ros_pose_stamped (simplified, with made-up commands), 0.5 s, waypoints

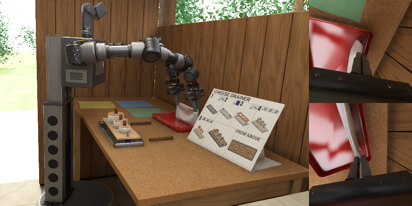R 725 -63 114, 23 12 -97, 85 47 26, 7. L 622 123 112, 23 13 -97, 85 46 26, 2. Base. Camera 522 -1693 458, -3 98 -19, 100 4 6
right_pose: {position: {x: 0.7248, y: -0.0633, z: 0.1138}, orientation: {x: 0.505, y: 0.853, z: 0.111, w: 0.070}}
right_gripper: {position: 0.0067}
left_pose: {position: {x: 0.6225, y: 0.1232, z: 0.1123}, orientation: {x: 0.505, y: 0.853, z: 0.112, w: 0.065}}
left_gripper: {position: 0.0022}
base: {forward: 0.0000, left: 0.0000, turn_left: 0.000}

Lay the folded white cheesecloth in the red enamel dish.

right_pose: {position: {x: 0.6805, y: -0.0879, z: 0.0606}, orientation: {x: 0.507, y: 0.856, z: 0.086, w: 0.052}}
right_gripper: {position: 0.0046}
left_pose: {position: {x: 0.5788, y: 0.0989, z: 0.0609}, orientation: {x: 0.509, y: 0.855, z: 0.086, w: 0.052}}
left_gripper: {position: 0.0000}
base: {forward: 0.0001, left: 0.0000, turn_left: 0.001}
